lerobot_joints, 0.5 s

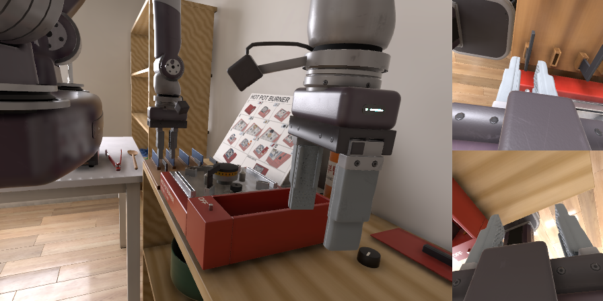R joints 23 1 47 101 0 31 -8, 350 -313 149, 0 0 -100, -26 -97 0, 69. L joints 2 21 24 131 3 4 85, 304 197 89, -1 0 -100, 100 0 -1, 21. Torso joints 724. Base. Camera 158 -492 262, 41 88 -22, 91 -41 7
{"right_j1.pos": 23.1, "right_j2.pos": 1.3, "right_j3.pos": 46.7, "right_j4.pos": 100.7, "right_j5.pos": -0.3, "right_j6.pos": 31.5, "right_j7.pos": -7.8, "right_grip.pos": 73, "left_j1.pos": 2.1, "left_j2.pos": 21.3, "left_j3.pos": 24.4, "left_j4.pos": 131.2, "left_j5.pos": 2.8, "left_j6.pos": 3.7, "left_j7.pos": 85.2, "left_grip.pos": 22, "t1.pos": 724.0, "forward.pos": 0.0, "left.pos": 0.0, "turn_left.pos": 0.0}

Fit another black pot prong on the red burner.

{"right_j1.pos": 23.1, "right_j2.pos": 1.6, "right_j3.pos": 45.5, "right_j4.pos": 101.4, "right_j5.pos": -0.4, "right_j6.pos": 31.6, "right_j7.pos": -7.8, "right_grip.pos": 73, "left_j1.pos": 2.0, "left_j2.pos": 22.1, "left_j3.pos": 26.0, "left_j4.pos": 130.0, "left_j5.pos": -0.1, "left_j6.pos": 2.3, "left_j7.pos": 88.1, "left_grip.pos": 22, "t1.pos": 721.2, "forward.pos": 0.1, "left.pos": 0.0, "turn_left.pos": 0.0}
